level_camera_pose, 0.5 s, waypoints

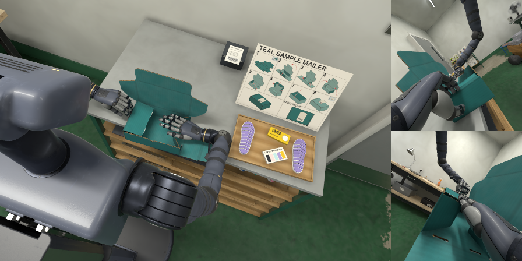R 1 1026 497, -63 77 10, -71 -62 31, 29, tips 50 105 75, 27 144 97, 4 153 102, -18 145 97, -40 124 84. L -218 953 562, 55 82 -17, -78 58 26, 36, tips 15 -22 124, 21 -73 125, 4 -74 125, -13 -72 122, -28 -74 109. Base. Camera 1856, 8 88 46, 100 -10 0
R500756374437577510429438531029t500500500i500500500m500500500r500500500l500500500 L445738391555582483422558526036t500500500i500500500m500500500r500500500l500500500 B500500500

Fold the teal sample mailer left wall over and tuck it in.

R500758374437577508429438533029t502500500l500495505 L447740391573565477439576520038t501500500i500498500m500499501l500501501
